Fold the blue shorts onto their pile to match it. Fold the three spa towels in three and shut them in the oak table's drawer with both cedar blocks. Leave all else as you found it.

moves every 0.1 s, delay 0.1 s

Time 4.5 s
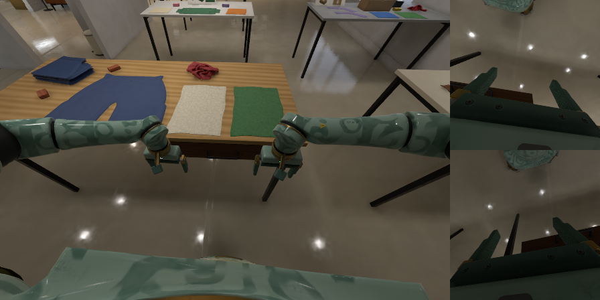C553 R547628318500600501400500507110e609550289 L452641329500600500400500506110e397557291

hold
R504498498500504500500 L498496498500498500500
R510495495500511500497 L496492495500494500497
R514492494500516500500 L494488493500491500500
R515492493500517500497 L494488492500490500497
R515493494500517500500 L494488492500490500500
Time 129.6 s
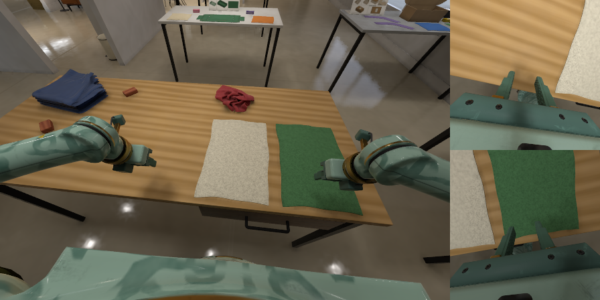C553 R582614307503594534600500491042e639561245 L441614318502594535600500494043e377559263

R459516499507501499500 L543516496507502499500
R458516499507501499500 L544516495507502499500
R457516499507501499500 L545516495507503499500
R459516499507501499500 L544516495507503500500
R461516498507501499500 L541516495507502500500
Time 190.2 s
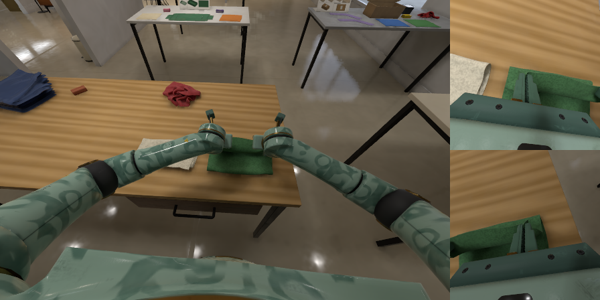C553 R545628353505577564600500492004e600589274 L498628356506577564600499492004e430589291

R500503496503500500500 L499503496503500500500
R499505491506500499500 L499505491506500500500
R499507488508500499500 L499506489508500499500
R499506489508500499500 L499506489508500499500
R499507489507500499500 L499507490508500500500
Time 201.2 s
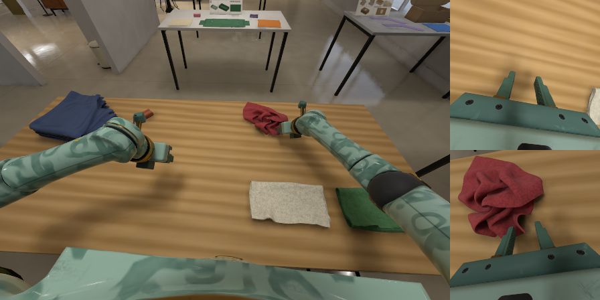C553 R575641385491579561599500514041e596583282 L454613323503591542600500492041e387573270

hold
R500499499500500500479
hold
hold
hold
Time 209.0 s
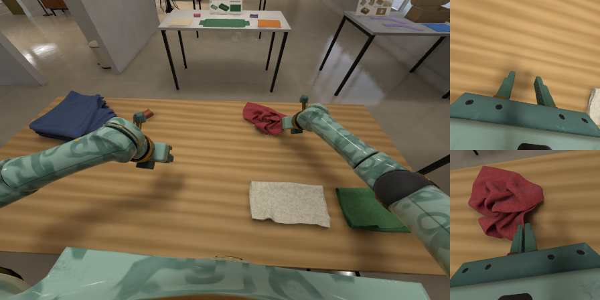C553 R573630385492577563599500513003e601580282 L454613323504591542600500492041e387573270

R496466501
R495466500502500501500
R495465500502500501500
R495466499502501500500
R493466499
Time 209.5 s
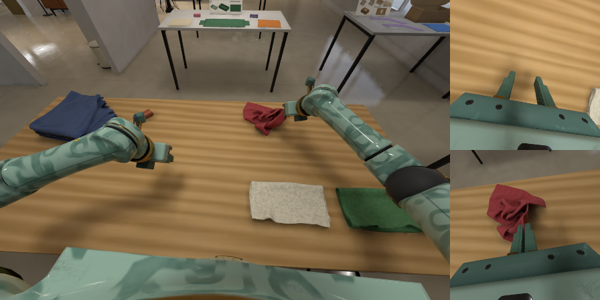C553 R571614385492575565599500512003e603578282 L454613323504591542600500492041e387573270

R490464498502500500500
R487463496503500501500
R485464494503500501500
R484463494503500500500
R483464494503500500500
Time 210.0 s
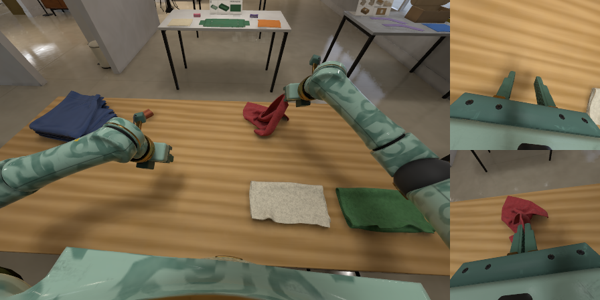C553 R565595383492572569599500511003e605573284 L454613323504591542600500492041e387573270

R482463494503500501500
R482463493503500501500
R483463493504500500500
R483464493503500500500e492491509
R483463494503500500500
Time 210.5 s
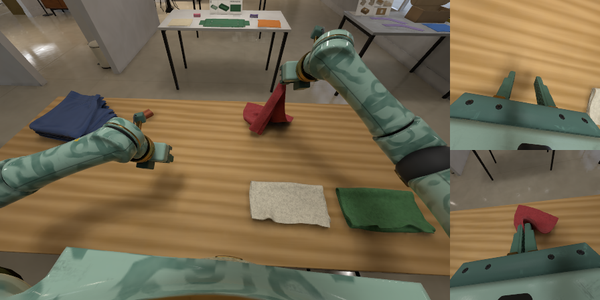C553 R555573379492567574599500511003e602566289 L454613323503591542600500492041e387573270

R483463494503500500500
R483463493504500501500
R483464492504500501500
R483465491503500500500
R483468489503500500500
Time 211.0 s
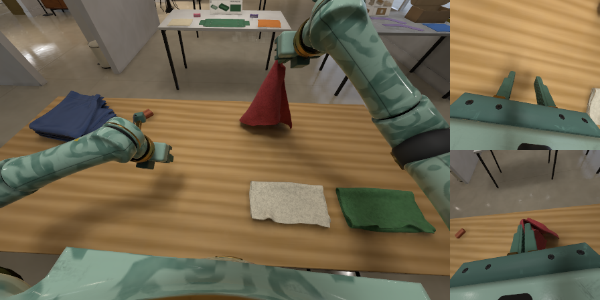C553 R546553375491562578599500511003e597558294 L454613323503591542600500492041e387573270

R482470487
R482472486502499501500
R482473485503499500500
R483474484503499500500
R483473484503499500500
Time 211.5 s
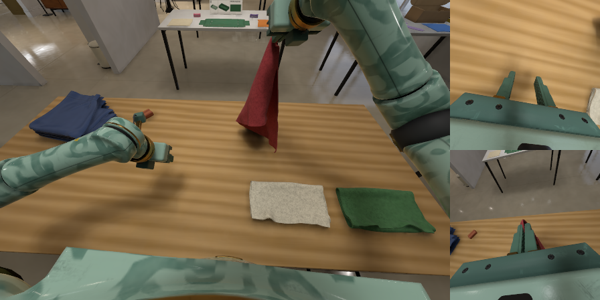C553 R537538368490558581599500512003e593550298 L454613323503591542600500492041e387573270

R482473484503499500500e488486506
R482474484502500501500
R482474484502500501500
R482474484503499500500
R483474484503499500500
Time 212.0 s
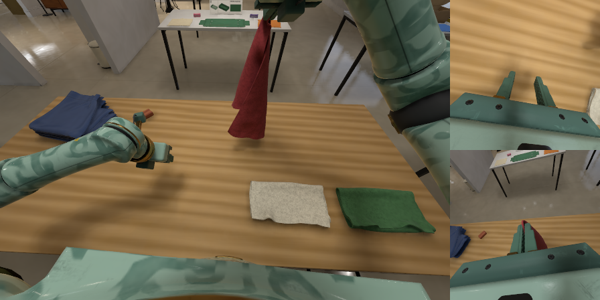C553 R527524360489554583599500513003e587540300 L454613323503591542600500492041e387573270

R482474484502499500500
R482474485502499500500
R483475485503499501500
R490484490
R497494496
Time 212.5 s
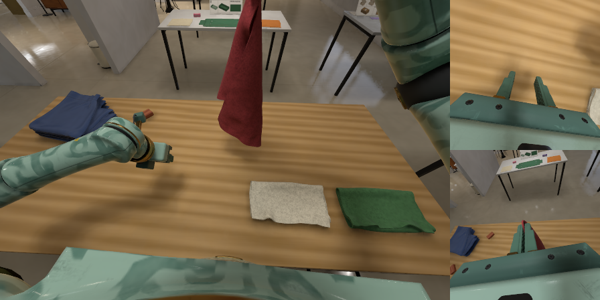C553 R518511352487550586599500515003e581529301 L454613323504591542600500492041e387573270

hold
hold
hold
hold
hold
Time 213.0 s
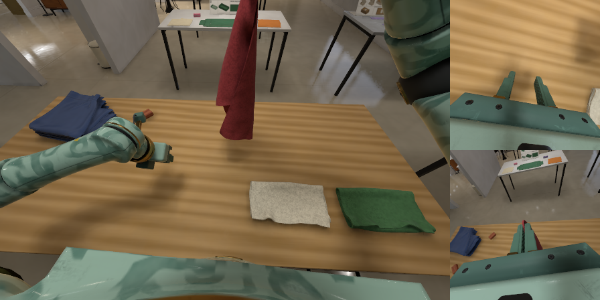C553 R518511351487550586599500515003e581529301 L454613323504591542600500492041e387573270

hold
hold
hold
hold
hold
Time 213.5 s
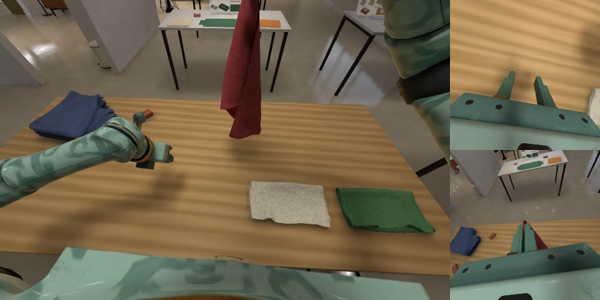C553 R518511351487550586599500515003e581529301 L454613323504591542600500492041e387573270

hold
hold
hold
hold
hold
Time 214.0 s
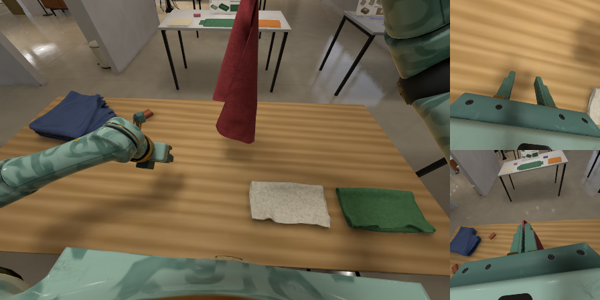C553 R518511351487550586599501515003e581529301 L454613323504591542600500492041e387573270

hold
hold
hold
hold
hold
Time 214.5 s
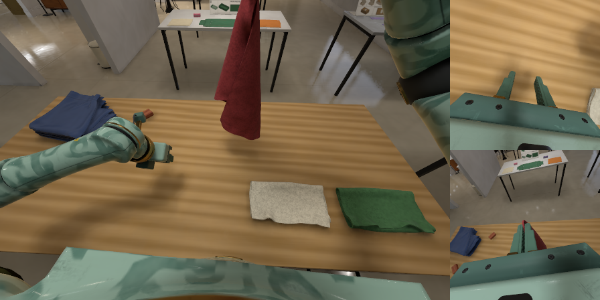C553 R518511351487550586599500515003e581529301 L454613323504591542600500492041e387573270

hold
hold
hold
hold
hold
